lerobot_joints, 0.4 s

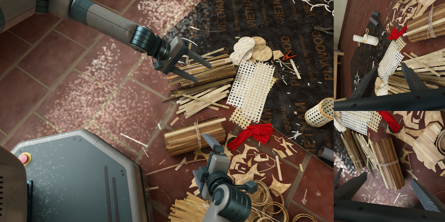R joints 26 10 -47 92 52 -77 71, 499 105 189, -5 60 -80, -41 -74 -53, 128. L joints 2 64 -35 105 30 -20 -36, 574 405 227, 73 -29 -62, -68 -21 -71, 68. Torso joints 214. Camera 409 -16 941, 0 38 -92, 98 -20 -8
{"right_j1.pos": 25.6, "right_j2.pos": 9.7, "right_j3.pos": -46.7, "right_j4.pos": 92.0, "right_j5.pos": 51.9, "right_j6.pos": -76.7, "right_j7.pos": 70.9, "right_grip.pos": 100, "left_j1.pos": 2.3, "left_j2.pos": 63.6, "left_j3.pos": -35.1, "left_j4.pos": 105.3, "left_j5.pos": 30.1, "left_j6.pos": -19.5, "left_j7.pos": -35.9, "left_grip.pos": 53, "t1.pos": 213.8}

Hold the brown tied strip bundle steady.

{"right_j1.pos": 27.4, "right_j2.pos": 5.2, "right_j3.pos": -57.1, "right_j4.pos": 93.6, "right_j5.pos": 34.2, "right_j6.pos": -78.8, "right_j7.pos": 73.7, "right_grip.pos": 100, "left_j1.pos": 7.6, "left_j2.pos": 50.7, "left_j3.pos": -28.4, "left_j4.pos": 106.0, "left_j5.pos": 32.3, "left_j6.pos": -44.7, "left_j7.pos": -17.2, "left_grip.pos": 45, "t1.pos": 213.8}
